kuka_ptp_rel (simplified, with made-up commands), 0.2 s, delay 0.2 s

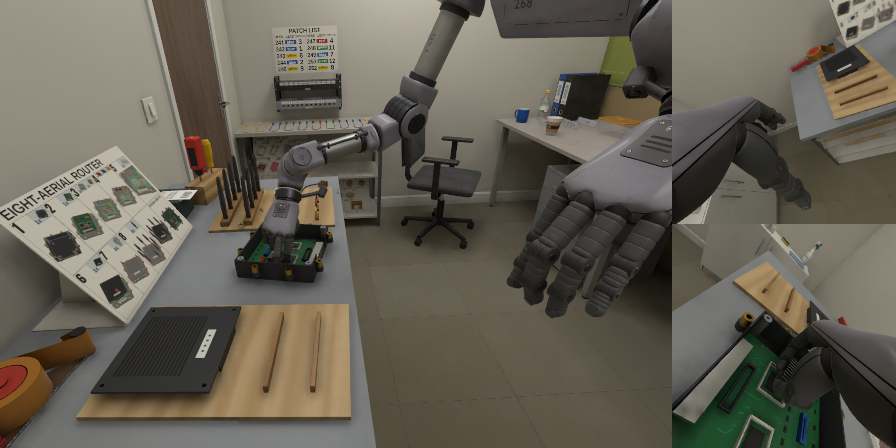R joints 11 14 72 48 -57 -68, 512 -300 891, 12 -2 -99, 65 76 7, 21, tips 14 31 122, 21 57 121, 5 79 126, -12 43 56, -28 40 51. L joints 9 12 127 20 -98 -3, 471 279 1173, 0 0 -100, -97 26 0, 96, tips 15 12 123, 26 -105 124, 5 -106 125, -16 -106 122, -40 -102 103. Torso joints 678. Base. Camera 796 379 1366, -47 -74 -47, -83 55 -3

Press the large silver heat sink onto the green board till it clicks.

R: PTP_REL {A1 0.30, A2 0.08, A3 0.48, A4 -0.27, A5 -0.56, A6 0.57}
R: GRIP(6.4)
L: PTP_REL {A1 0.10, A2 -0.16, A3 -0.12, A4 -0.12, A5 0.02, A6 -0.10}
